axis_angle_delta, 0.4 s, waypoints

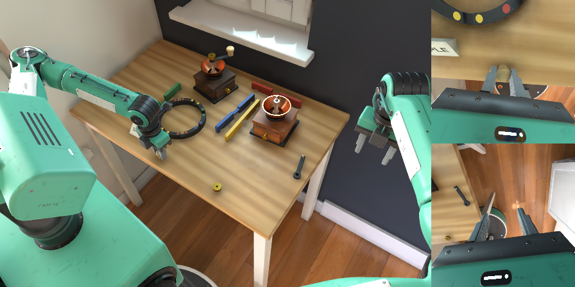R 665 -288 214, -1 1 -100, 11 -99 -1, 55. L 397 268 24, 0 0 -100, 1 -100 0, 25. Base. Camera 90 -375 908, 40 47 -79, 67 -74 -9

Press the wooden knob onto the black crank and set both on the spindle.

right position: 0.0 0.0 0.0
left position: 0.1 -0.3 1.5; gripper: 0.0
base: 0.0 0.0 0.0
